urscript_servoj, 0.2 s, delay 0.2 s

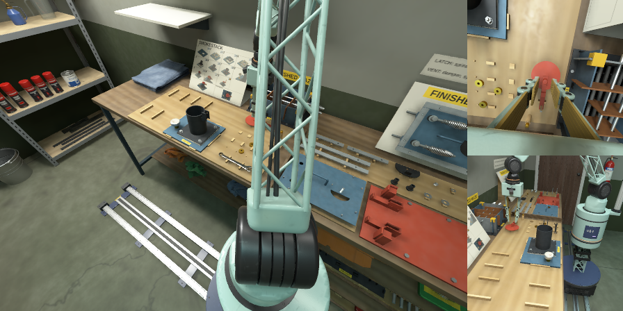R joints 60 35 110 -1 35 -60, 387 -623 85, 0 0 -100, 0 -100 0, 34. Torso joints 105. Base. Camera 24 144 678, 37 -56 -74, -83 -55 0
servoj([1.0477, 0.6154, 1.9166, -0.0089, 0.6094, -1.0397])
rq_move(206)
set_torso([0.105])
set_base([0.000, 0.000, 0.0000])

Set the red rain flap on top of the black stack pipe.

servoj([1.0491, 0.6398, 1.9278, -0.0100, 0.5731, -1.0398])
set_base([0.000, 0.000, -0.0003])
